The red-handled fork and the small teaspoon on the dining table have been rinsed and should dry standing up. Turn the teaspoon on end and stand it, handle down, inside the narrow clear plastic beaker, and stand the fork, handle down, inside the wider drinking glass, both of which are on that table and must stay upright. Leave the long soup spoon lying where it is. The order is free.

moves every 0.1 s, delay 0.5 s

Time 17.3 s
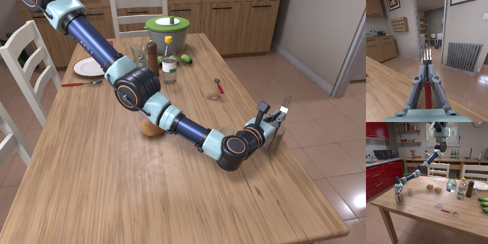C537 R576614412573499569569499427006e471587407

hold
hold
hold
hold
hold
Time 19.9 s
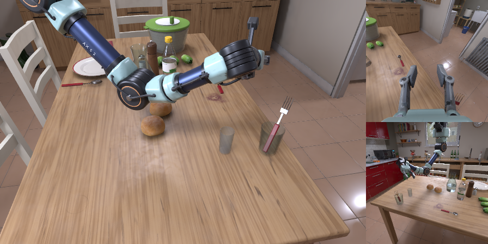C537 R558582443538541583592486464047e471592419

R494524545488493504500
R494524544488494504500
R493524544488494504500
R492524545488494503500
R491525545488494503500
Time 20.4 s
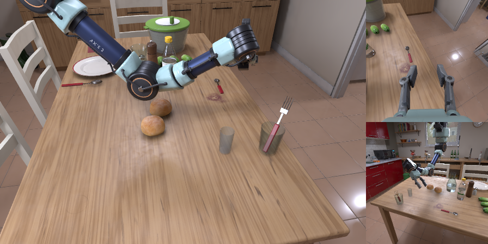C537 R556596469522562575597488481047e474593433

R490524544488494503500
R489523543488494503500
R488523543488494503500
R488521540489495502500
R489518535490496501500
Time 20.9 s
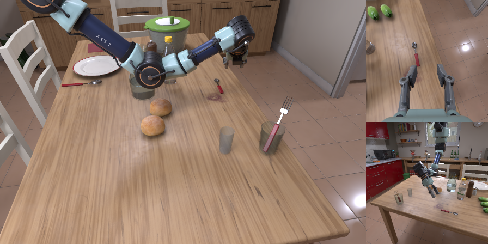C537 R552610494508579561600493495047e476591449

R489515529491496501500
R492511521494497501500
R494507515496498500500
R496504508
R498502504499500500500
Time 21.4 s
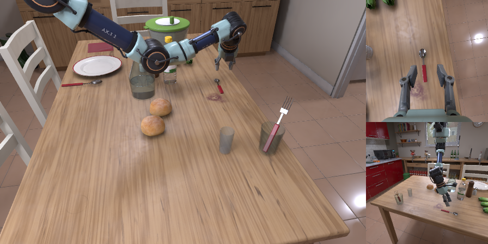C537 R545622517498590543600498507047e477586465

hold
hold
hold
R499508502
R499518505
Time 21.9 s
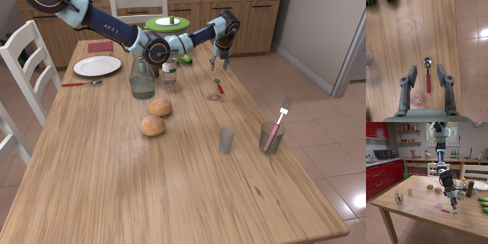C537 R542626524496593536599500511047e476583471

R498524506
R499525505
R499523504
R500519504
R500513503
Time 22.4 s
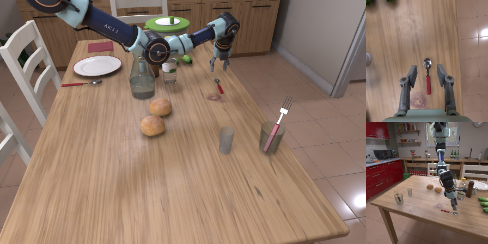C537 R542630525496593536599500511047e476583471

R500508501
R500504501
hold
hold
hold
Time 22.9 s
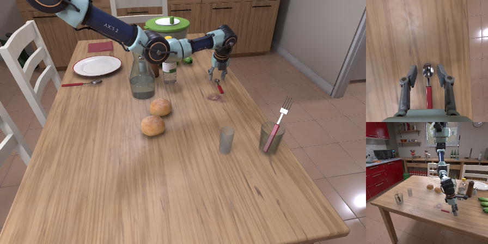C537 R542641528496593536599500511047e476582473

hold
R500500500500500500460
R500500500500500500460
R500500500500500500460
R500500500500500500460
R500500500500500500469
hold
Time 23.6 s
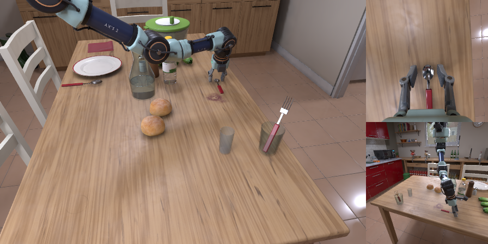C537 R542642528496593536599500510047e476582473

hold
hold
R500489500499500500500
R500478499
R503471491504501499500
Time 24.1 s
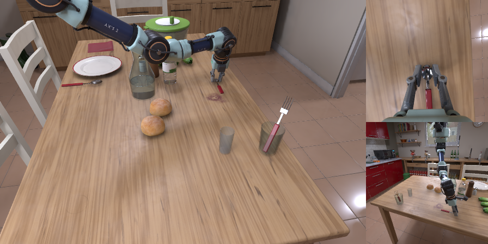C537 R542642528496593536599500510025e476582473

R505468479508503499500
R507471467511505499500
R508475461514505499500
R507479457515505499500
R507479456515506498500
R506480456515507497500
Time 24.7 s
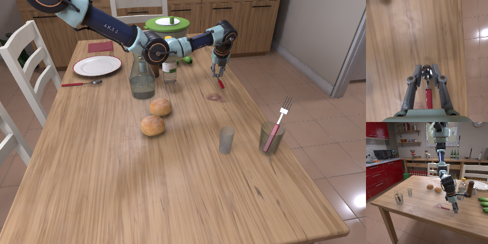C537 R543632525498592539600498509025e474586469

R504481455515507497500
R503481453515507497500
R502480453515507497500
R501480454515507496500
R501481455514507496500
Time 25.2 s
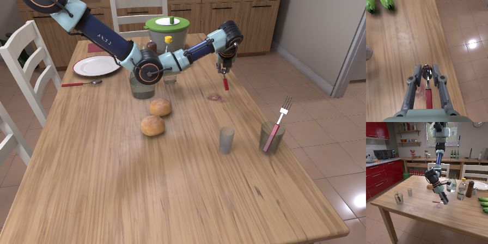C537 R547617501509577563600492495025e470596451

R500481453515508496500
R499481454515508496500
R497480452515508495500
R497481453514508495500
R496482453515509495500
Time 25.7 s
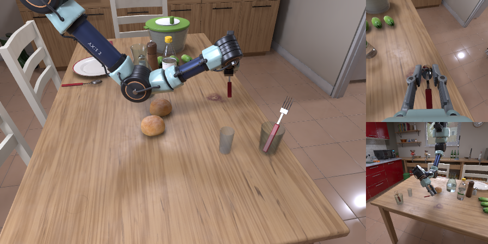C537 R547607478522558578597489481025e463602436

R495482455515509495500
R494483454515509495500
R494484455515509495500
R493486455515510495500
R492488456515510495500
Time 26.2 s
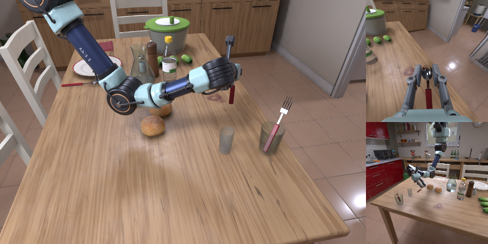C537 R546596453539534586592488463025e455606425

R492491459514509495500
R492494461513509495500
R493500467511508496500
R495506475509506498500
R498512487505504499500
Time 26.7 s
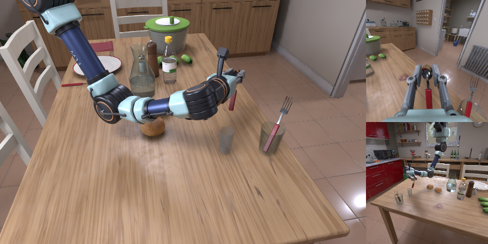C537 R542588428555506583583493445025e447608418

R499515496
R500510500
R500503500
hold
hold
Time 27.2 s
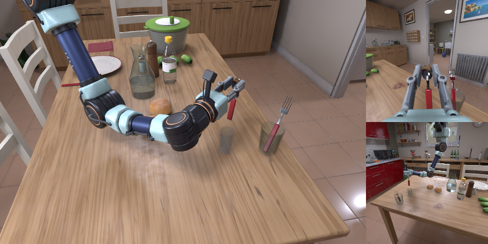C537 R538587411566486574575500434025e442610416

R500509499
R500520499501499500500
R499527499
R499531499
R499533498
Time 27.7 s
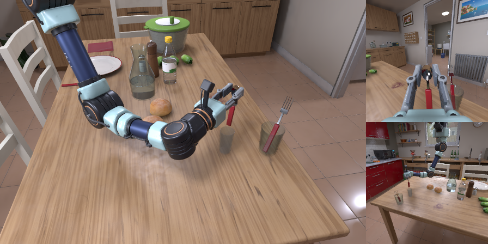C537 R538591411566486573574500433025e441610416

R499531499
R499525499
R499521499
R500515499
R500510500
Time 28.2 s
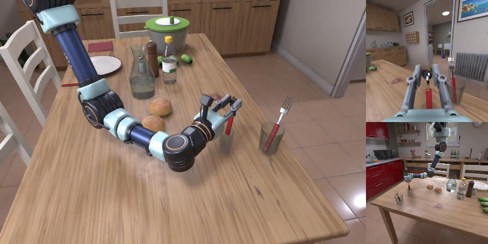C537 R538606410566484574575500434025e441610416

R500506500
hold
hold
R500500500500500500534
hold
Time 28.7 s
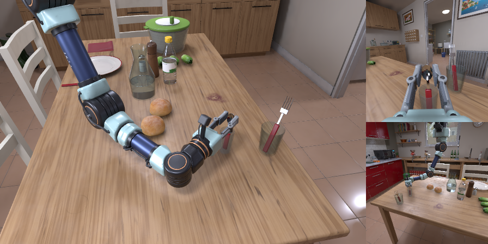C537 R537616410566485574575500434025e442609415

hold
hold
hold
hold
R499499499
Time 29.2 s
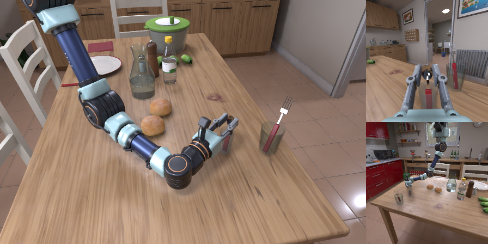C537 R537617410566485574575500434034e442609415

R494495492500501499500
R487490484
R482485480499500501500
R480481480498499503500
R483478482494499506500
R488477487490500508500
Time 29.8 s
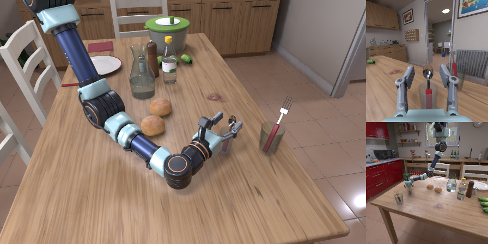C537 R537616409566485574575500433059e441609415

R491478489489500509500
R492481490490500508500
R493482491492499507500
R493485492494499506500
R494488493494500505500
